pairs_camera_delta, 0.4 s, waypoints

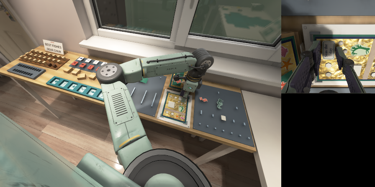R 244 20 659, 0 64 77, -33 73 -60, 30. Base. Camera 545, 0 -64 -77

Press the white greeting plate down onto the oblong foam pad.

position x=+0 y=-3 z=-3 | base forward=+0 left=+0 turn_left=+0.0
